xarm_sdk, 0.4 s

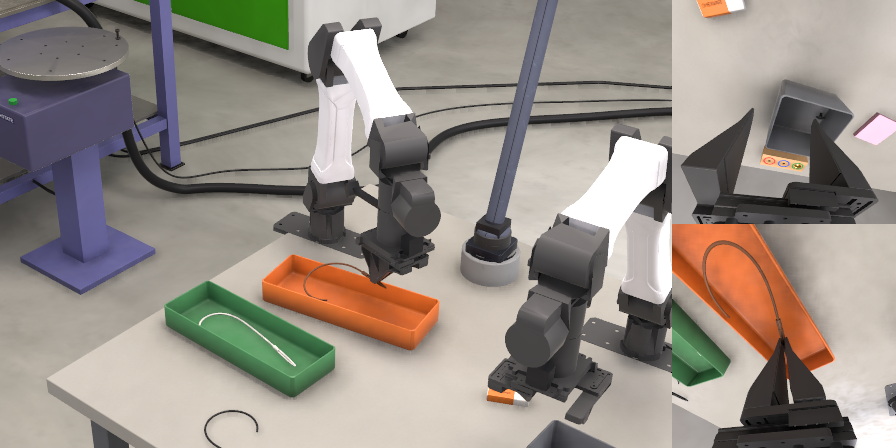R 226 -94 77, 2 1 -100, -95 32 -2, 5. L 397 294 114, 3 -1 -100, 0 100 -1, 75. Camera 1510 680 1055, -72 -48 -51, -56 83 1
right.set_servo_cartesian([226.0, -93.9, 76.7, -179.1, 1.0, -108.7])
right.set_gripper_position(52)
left.set_servo_cartesian([396.8, 293.7, 114.0, -179.7, 1.8, -179.7])
left.set_gripper_position(850)

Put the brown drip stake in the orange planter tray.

right.set_servo_cartesian([223.8, -97.5, 27.2, -179.3, -0.1, -108.5])
right.set_gripper_position(17)
left.set_servo_cartesian([396.8, 293.6, 114.0, -179.7, 1.8, -179.8])
